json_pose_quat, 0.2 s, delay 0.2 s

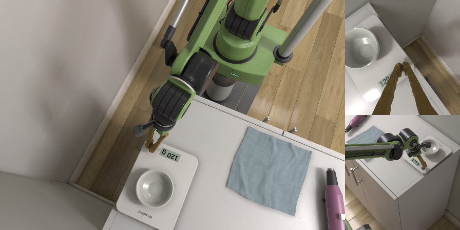R 671 -58 58, 32 -11 -94, -33 -94 0, 1. Camera 794 87 887, -28 -16 -95, -49 87 0
{"arm": {"position": [0.671, -0.058, 0.058], "rotation": [0.028, 0.971, -0.164, 0.171], "gripper": 0.001}}

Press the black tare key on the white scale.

{"arm": {"position": [0.658, -0.054, 0.113], "rotation": [0.029, 0.970, -0.163, 0.175], "gripper": 0.056}}
